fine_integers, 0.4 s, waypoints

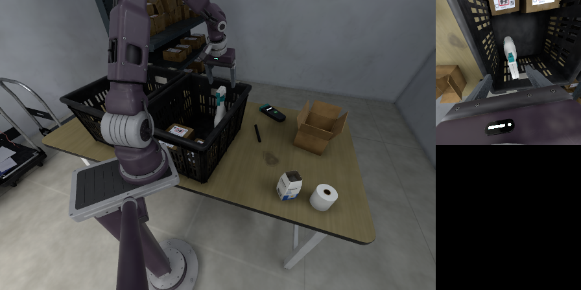R 487 271 323, 23 21 -95, -68 73 -1, 88. Camera 146 -386 679, 31 64 -70, 90 -44 0
48668,27140,32314,-10471,26388,1565,8784

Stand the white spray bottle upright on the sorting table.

48338,28995,32173,-10736,26230,1704,8784
